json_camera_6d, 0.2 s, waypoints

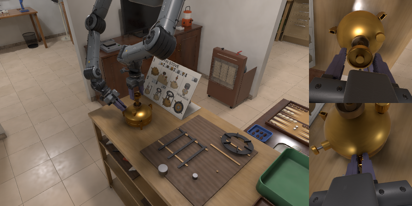R -193 32 1303, 69 69 23, -31 57 -76, 12. L -102 -46 1208, 2 81 59, -70 43 -57, 60. Base. Camera 854, -2 -81 -59
{"right": {"position": [-0.193, 0.032, 1.303], "rotation": [0.655, -0.456, -0.602, -0.308, 0.567, -0.764], "gripper": 0.012}, "left": {"position": [-0.102, -0.046, 1.208], "rotation": [0.710, 0.406, -0.576, -0.704, 0.430, -0.565], "gripper": 0.060}, "base": [0.000, 0.000, 0.000]}

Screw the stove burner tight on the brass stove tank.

{"right": {"position": [-0.194, 0.032, 1.303], "rotation": [0.656, -0.457, -0.600, -0.304, 0.568, -0.765], "gripper": 0.000}, "left": {"position": [-0.103, -0.044, 1.208], "rotation": [0.911, 0.230, -0.342, -0.411, 0.543, -0.732], "gripper": 0.060}, "base": [0.000, 0.000, 0.000]}
